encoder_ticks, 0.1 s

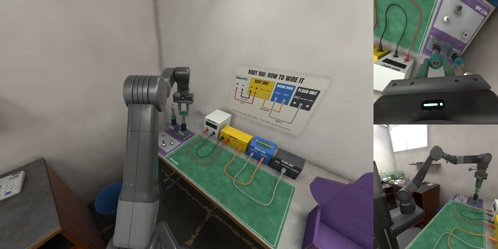R joints 41 46 42 0 92 9, 501 -470 177, 0 0 -100, 77 64 0, 34. Torso joints 347. Base. Head -36 34. Camera -97 -55 587, 67 -49 -56, -59 -81 0
2514,2577,2522,2050,3093,2151,34,347,0,0,2048,1636,2437

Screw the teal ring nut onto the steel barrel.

2515,2579,2521,2049,3093,1963,29,347,0,0,2048,1636,2437
